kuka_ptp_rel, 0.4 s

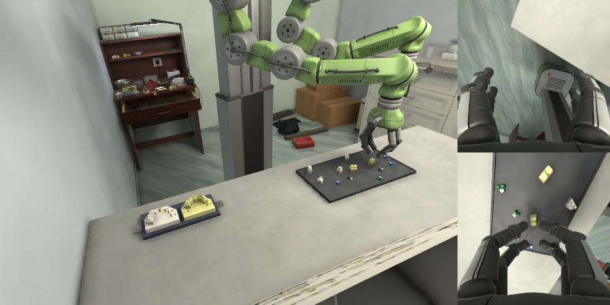R joints -29 8 55 30 143 114 -11, 516 44 58, 0 0 -100, -100 -4 0, 17, tips 18 -17 147, 18 17 147, -18 17 147, -18 -17 147. L joints 30 -29 75 63 55 -141 128, 399 381 122, 0 0 -100, 23 -97 0, 126, tips 18 74 147, 18 -74 147, -18 -74 147, -18 74 147. Torso joints 815. Base. Camera 843 -742 504, -73 47 -50, 57 81 -7

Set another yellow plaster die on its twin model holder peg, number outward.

R: PTP_REL {A1 -0.04, A2 1.33, A3 -3.81, A4 -0.03, A5 1.86, A6 -3.61, A7 1.90}
R: GRIP(17.2)
